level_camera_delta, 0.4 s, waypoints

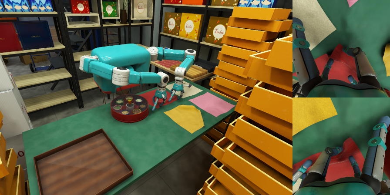R 122 635 942, 0 100 -1, -83 0 56, 30, tips 0 -5 124, 94 0 111, 0 39 123, -96 0 109. L 264 635 1053, 1 100 0, 72 -1 -70, 39, tips 0 13 124, 96 0 109, 0 -40 123, -96 0 108. Base. Camera 648, 2 52 85, 100 -4 0

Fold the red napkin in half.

R500504502500500500470t500519487i499500500m500472491r503500502 L497506503501500501480t500490499i500500500m500501500r501500501 B500500500
